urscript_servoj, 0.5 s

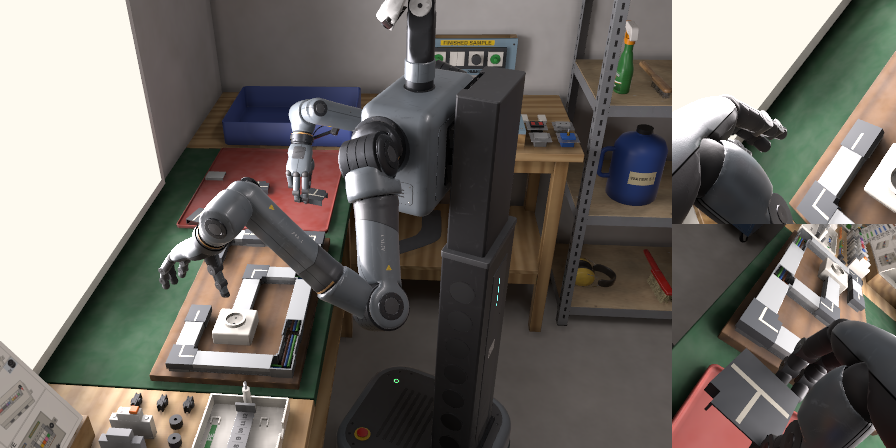R joints 19 38 -28 122 77 -90 -51, 416 -78 896, 0 1 -100, -30 95 1, 42, tips 15 16 123, 26 76 125, 6 73 125, -14 42 57. L joints -25 29 55 140 65 -98 -10, 298 504 1024, 0 0 -100, -100 0 0, 96, tips 17 13 122, 29 -106 123, 6 -107 125, -18 -107 121. Torso joints 674. Base. Camera -484 1290 1839, 43 -73 -54, -87 -49 -4
servoj([0.3311, 0.6614, -0.4869, 2.1330, 1.3524, -1.5779, -0.8927]) # right
rq_move(144) # right
set_thumb([0.015, 0.016, 0.123]) # right
set_index([0.026, 0.076, 0.125]) # right
set_middle([0.006, 0.073, 0.125]) # right
set_ring([-0.014, 0.042, 0.057]) # right
servoj([-0.4347, 0.5052, 0.9647, 2.4457, 1.1294, -1.7184, -0.1667]) # left
rq_move(0) # left
set_thumb([0.017, 0.013, 0.122]) # left
set_index([0.029, -0.106, 0.123]) # left
set_middle([0.006, -0.107, 0.125]) # left
set_ring([-0.018, -0.107, 0.121]) # left
set_torso([0.674])
set_base([0.000, 0.000, 0.0000])

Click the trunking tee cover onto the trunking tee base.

servoj([0.3336, 0.6600, -0.4892, 2.1320, 1.3532, -1.5789, -0.8939]) # right
rq_move(183) # right
set_thumb([0.020, 0.051, 0.113]) # right
set_index([0.025, 0.058, 0.120]) # right
set_middle([0.006, 0.055, 0.119]) # right
set_ring([-0.013, 0.042, 0.057]) # right
servoj([-0.4356, 0.5040, 0.9675, 2.4444, 1.1315, -1.7184, -0.1694]) # left
set_base([0.000, 0.000, 0.0536])
